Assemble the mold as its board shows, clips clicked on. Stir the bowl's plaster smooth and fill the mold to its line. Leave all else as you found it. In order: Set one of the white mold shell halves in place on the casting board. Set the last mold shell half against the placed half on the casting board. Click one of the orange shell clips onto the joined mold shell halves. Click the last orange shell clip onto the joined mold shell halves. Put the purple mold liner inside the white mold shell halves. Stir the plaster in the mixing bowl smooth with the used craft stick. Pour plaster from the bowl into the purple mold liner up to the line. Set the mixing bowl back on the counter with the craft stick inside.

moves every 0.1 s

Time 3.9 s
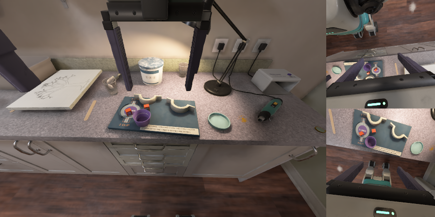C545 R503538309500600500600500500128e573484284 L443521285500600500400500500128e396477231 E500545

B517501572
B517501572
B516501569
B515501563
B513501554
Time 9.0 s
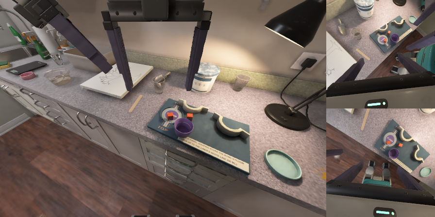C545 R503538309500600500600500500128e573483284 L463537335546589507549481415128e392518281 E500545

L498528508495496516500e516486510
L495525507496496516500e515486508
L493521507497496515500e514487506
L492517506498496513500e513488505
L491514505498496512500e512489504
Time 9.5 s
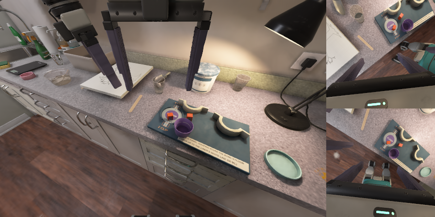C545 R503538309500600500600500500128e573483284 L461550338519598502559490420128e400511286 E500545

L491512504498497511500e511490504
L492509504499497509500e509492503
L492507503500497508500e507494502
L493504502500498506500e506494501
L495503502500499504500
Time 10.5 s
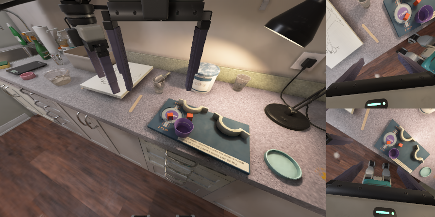C545 R503538309500600500600500500128e573483284 L455555341500600500565500424128e406506287 E500545

R505507506500509500460 L500500500500500500460
R512515512500519500460 L500500500500500500460
R518522518500528500460 L500500500500500500460
R521526522500535500500 L502501500500499500500
R522528524500537500460 L510505499500495500460
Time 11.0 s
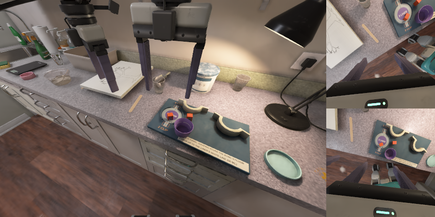C545 R510547316500600500592500461088e578486285 L456555341500600500566500425093e406506288 E500545

R522529524500538500460e512504500 L521510498500490500460
R523529524501538500460e511503500 L532515497500484500465
R523528524501538500460e510504501 L539519497500480500500
R523529524500538500500e508506503 L543521496500478500500
R523529524500538500465e506507504 L544521496500477500500
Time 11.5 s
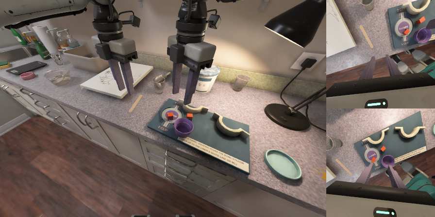C545 R522563329500600500543500410048e584489286 L473564339500600500585500448040e415506293 E500545

R523529524501538500500e505507504 L544521496500477499500
R523528524501538500500e503507505 L544521496500477499500
R522528524500538500500e504512507 L544521496500477500500
R522527523500536500500e508518510 L544521497500477500500
R519523520501530500500e511521511 L544521497501477499500
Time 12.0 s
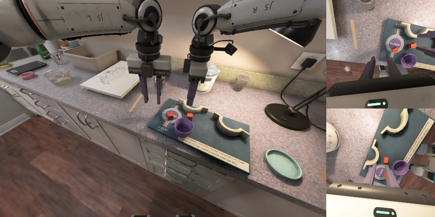C545 R535578342500600499473499404032e587495290 L497575337499600499599501489040e433508299 E500545

R514517515501523500500e508516508 L542519496501478499500
R507509507501513500500e503508504 L534516497500482500500
R502503502 L525512498500487500500
R497499499500500500500 L515507499501493499500
hold
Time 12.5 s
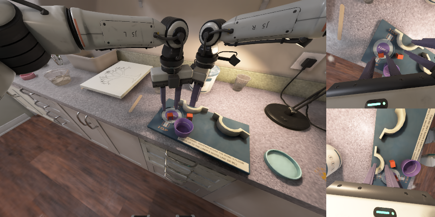C545 R540584347498600499452499412032e590501292 L513582336503600501598497518040e444510301 E500545

hold
hold
hold
R503496491501503497500
R512496483501507497500
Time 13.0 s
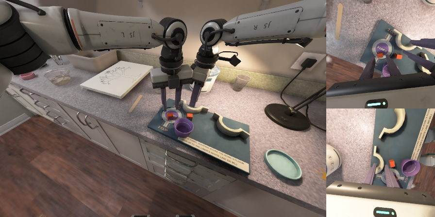C545 R541584345498600500451499413032e592500291 L514583335504600501598495518040e444510301 E500545

R522497475500509497500e525496485
R530499471500511497500e533498481
R535500470500513498500e539502476
R536499469500513499500e540506474
R535500469500513500500e540512473
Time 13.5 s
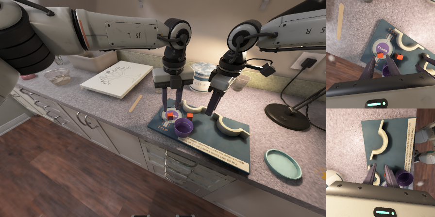C545 R557583330500600500434500425032e611500280 L514583336500600500598500518040e447510301 E500545

R533500471499512500500e537515473
R528500475499510499500
R520500481499508499500
R510500490
R504500497
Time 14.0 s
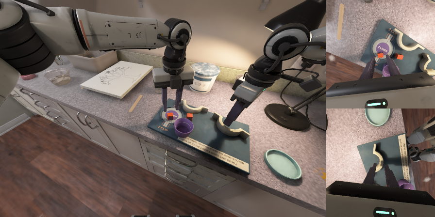C545 R569583319500600500422500437032e624506268 L514583336500600500598500518040e447510301 E500545

hold
R500500500500500500500
hold
hold
R499508499 L500508500
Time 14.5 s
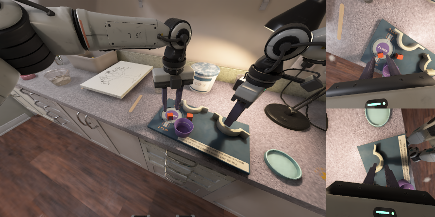C545 R570583319500600500422500437032e625506268 L514583336500600500598500518040e447510301 E500545

R499517498500499500500e502510504 L500517499499499500500
R500523499e504517506 L499523499
R500524499 L500524500
R500519499 L500519500
R500512500 L500513500
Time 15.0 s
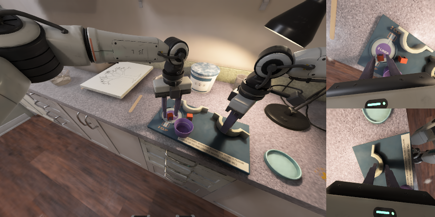C545 R570594318500600500423500437032e626512270 L514594335500600499598500519040e447515303 E500545

R499506500 L500506500
hold
R500500500
R500500500500500500468 L500499500500500500460
hold
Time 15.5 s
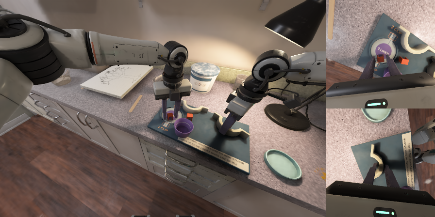C545 R569596318500600500423500437031e626512271 L514595335500600499598500519040e447516303 E500545

L500500500
hold
hold
hold
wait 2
R500491500 L500492500
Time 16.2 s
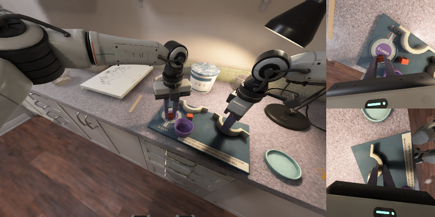C545 R569595318500600500423500437016e626512271 L513595335500600499598500519024e447516303 E500545

R500481500 L500482500
R500471500 L500472501
R498467501500501500500 L498468501
R490469505500505500500 L492470504500503500500
R480477508499511500500e482482512 L484476509500506500500
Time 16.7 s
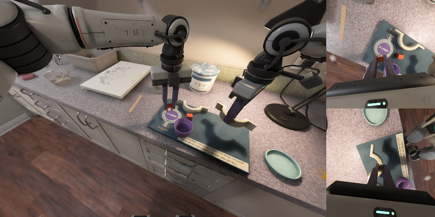C545 R566580319500600500419500441016e624508270 L511580337500600500599500516024e446510301 E500545

R467487515499518500500e471480521 L471484516500509500500
R457495520500523500500 L461492521500512500500
R451499521501526500500 L455497524500514500500
R449500522501527500500 L454499524500515501500
R449500522501527500500 L454499524500515501500
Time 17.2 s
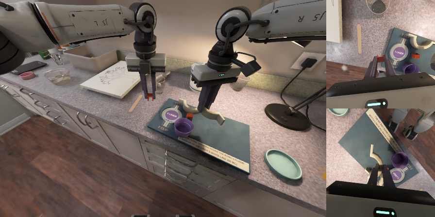C545 R542578330501600499401501483016e604499284 L489576348500600500600500491024e433511300 E500545

R449500522501527501500 L453498525500515500500
R449500522501528501500e449495519 L453498525500515500500
R450500522500528500500 L453499525500515501500
R452501521501526500500 L454499524500515501500
R456504520501523501500 L456499523501515500500
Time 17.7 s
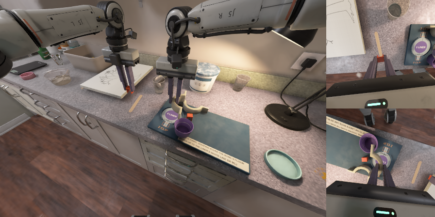C545 R515578341501600499406501533016e575498295 L464575362500600499593500464024e424514299 E500545

R468510515501518501500 L463498520501512500500
R480516509501512500500 L473498515500509501500
R492517505 L486499508500505501500
R498516502
R500509500500500501500
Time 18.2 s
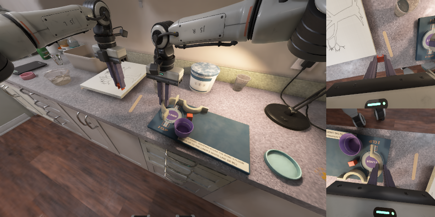C545 R507586345500600500412500547016e564504298 L454575367500600499589500454024e423516300 E500545

hold
L500500500
hold
R500500500
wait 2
R500504501
R500509501
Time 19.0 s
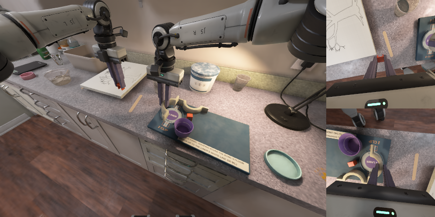C545 R507587345500600500412500547016e564504299 L454575367500600500589500454024e423516300 E500545

R501514501
R501515501
R500514501
R499512500
R500508500
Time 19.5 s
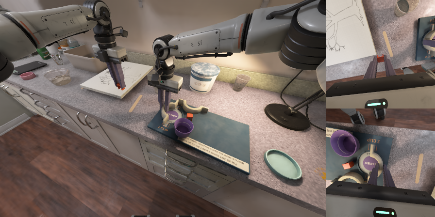C545 R507594346500600500412500547016e564508300 L454575367500600499589500454024e423516300 E500545

R500506500
hold
hold
R500500500
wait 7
R500500500500500500516
hold
hold
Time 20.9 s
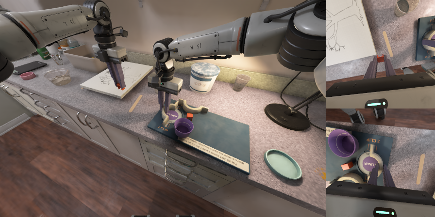C545 R507596346500600500412500547016e564508300 L454575367500600499589500454024e423516300 E500545

hold
hold
hold
hold
R500495500
R500487500
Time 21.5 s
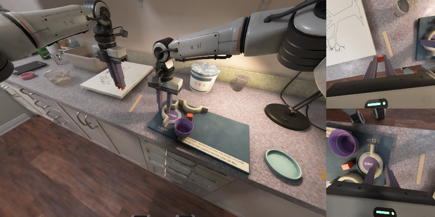C545 R507595346500600500412500547032e564508300 L454575367500600499589500454024e423516300 E500545

R501478500
R502472500500499499500
R505473500500493500500
R509480499500485500500
R516488500500477500500
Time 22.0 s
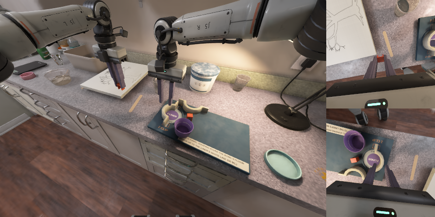C545 R509582346500600500407500537032e567503298 L454575367500600499589500454024e423516300 E500545

R521495500499470500500
R525499500499466500500
R525501500500464500500
R525500499500464500500
R525500499500464499500
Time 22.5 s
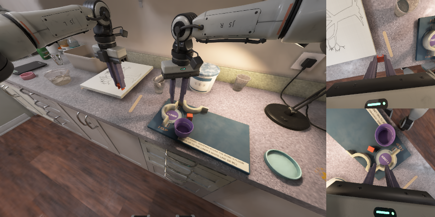C545 R522581346500600500403500475032e579505298 L454575367500600499589500454024e423516300 E500545

R524500500500464500500e520502496
R524500500500464500500
R524501500500466500500
R522503500500468500500
R517504500500474499500
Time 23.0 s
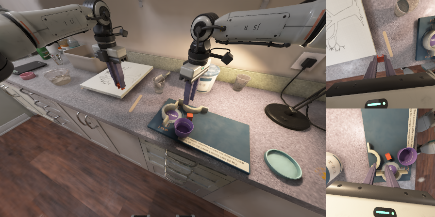C545 R534581346500600500434500425032e591507295 L454575367500600499589500454024e423516300 E500545

R511506500499483499500
R506505500499491500500
R502502500500497500500
hold
hold
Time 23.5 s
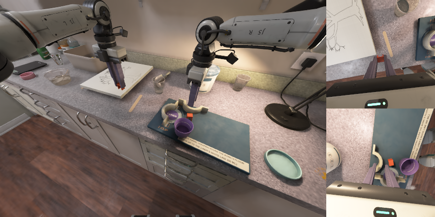C545 R538583345500600500453500412032e593509295 L454575367500600499589500454024e423516300 E500545

R500500500
hold
hold
R501508500
R501517500
R501524500
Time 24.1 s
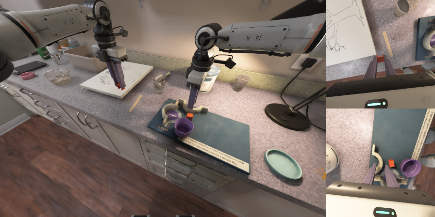C545 R538588345500600500453500412032e594510296 L454575367500600500589500454024e423516300 E500545

R501525501
R500519500
R500512500
R500506500
hold
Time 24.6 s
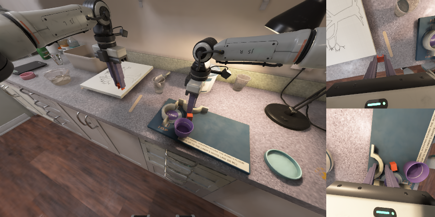C545 R539595346500600500453500412032e594514297 L454575367500600499589500454024e423516300 E500545

R500500500
R500500500500500500468
hold
hold
hold
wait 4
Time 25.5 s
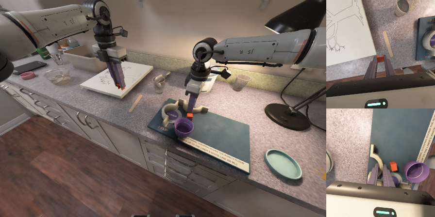C545 R539595346500600500453500412016e594514297 L454575367500600499589500454024e423516300 E500545

R500491500
R500481500
R500472500
R500467500500499500500e498484495
R498470499500493500500e498485495
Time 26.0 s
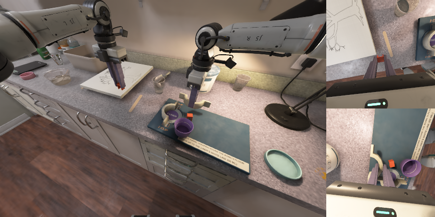C545 R539585346500600500453500412016e594510295 L454575367500600499589500454024e423516300 E500545

R496476497500486500500
R493486495500477500500
R491494494500469500500
R490499492500465500500
R489500492500464500500
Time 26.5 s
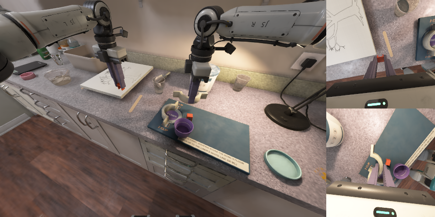C545 R535578343500600500499500400016e593508295 L454575367500600499589500454024e423516300 E500545

R489500493500463500500
R489500492499462500500e496502502
R489500492499462500500e495501502
R489500492500463500500
R489502492500465500500
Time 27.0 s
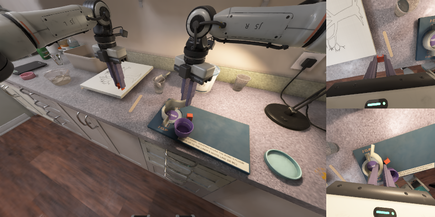C545 R529578338500600500564500423016e591510296 L454575367500600499589500454024e423516300 E500545

R490504494500468500500
R493510496500476500500
R496516497500486500500
R498517498500493500500
R500515499
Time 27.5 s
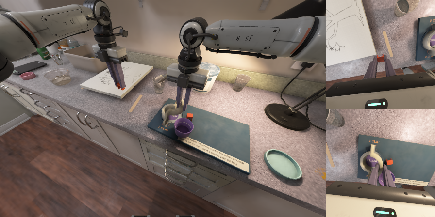C545 R525584336500600500588500453016e590514298 L454575367500600499589500454024e423516300 E500545

R500509500
hold
hold
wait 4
R501505500
R501510500
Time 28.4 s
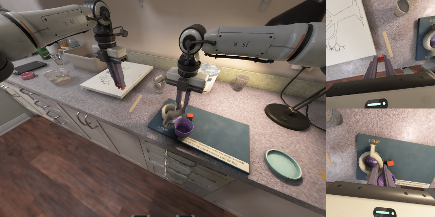C545 R525587336500600500588500453016e590515299 L454575367500600499589500454024e423516300 E500545

R501514500
R500515501
R499514501
R498511501
R499508500
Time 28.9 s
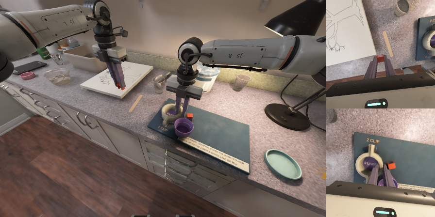C545 R525594336500600500588500453016e590519300 L454575367500600499589500454024e423516300 E500545

R499506500
hold
R500501500
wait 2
R500501500500500500510
R500501500500500500507e500497499
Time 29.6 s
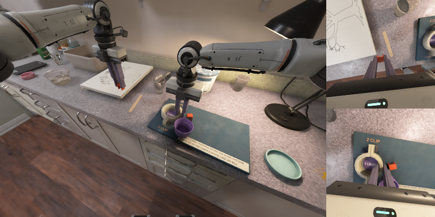C545 R525596337500600500588500453016e590520300 L454575367500600500589500454024e423516300 E500545

hold
R500500500
R500495500
R500488500
R500480500500499500500
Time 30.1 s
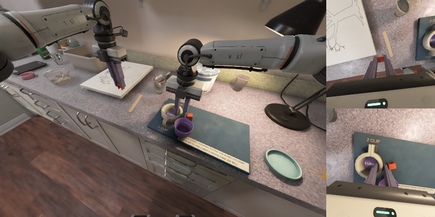C545 R525593336500600500588500453023e590518299 L454575367500600499589500454024e423516300 E500545

R501474500
R504474499500496500500
R509478498500490500500
R515486497500483500508
R519494496500478500500
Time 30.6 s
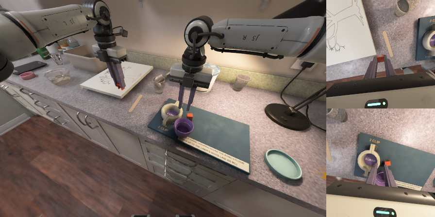C545 R529582336500600500595500468023e594514297 L454575367500600499589500454024e423516300 E500545

R518501496500478500500
R514505497500484500500
R508504499499491499500
R503502500499496499500
R500501500500499500500
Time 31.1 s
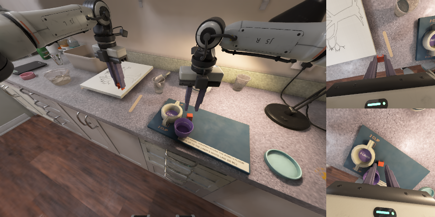C545 R535582335500600500600500493031e599516295 L454575367500600499589500454024e423516300 E500545

hold
hold
hold
R501508500500503500500e500499500
R502517499500504500500
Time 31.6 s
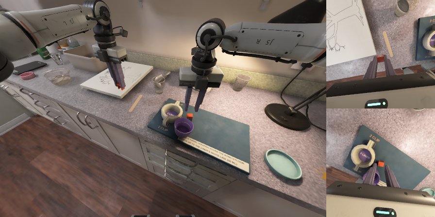C545 R535584334500600500600500491031e599516295 L454575367500600500589500454024e423516300 E500545

R501523499500504500500
R501525500
R500519500500501500500
R500512500
R500506500
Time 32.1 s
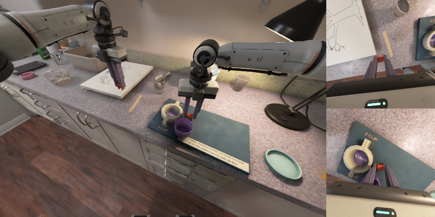C545 R535595334500600500599500487031e600520296 L454575367500600499589500454024e423516300 E500545

hold
hold
R500500500500500500469
hold
hold
hold
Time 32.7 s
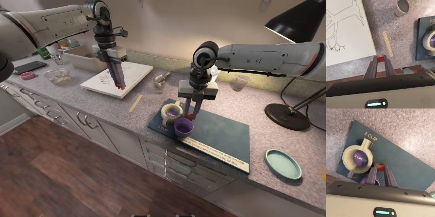C545 R536595334500600500599500487024e600520296 L454575367500600499589500454024e423516300 E500545

hold
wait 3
R500492500
R500483500
R500475500
R500470501
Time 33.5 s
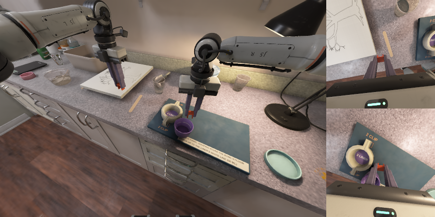C545 R535589334500600500599500487024e600518295 L454575367500600499589500454024e423516300 E500545

R497470505500503499500
R493474511500506500500
R487484521500510500500
R482492531500515500500
R478499535500517500500e461498513
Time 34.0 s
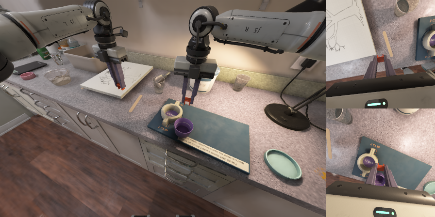C545 R530577343500600499596500472024e590514298 L454575367500600500589500454024e423516300 E500545

R479503535501517500500
R485510527501513500500
R491516517501508500500
R496517508
R498514502501501500500
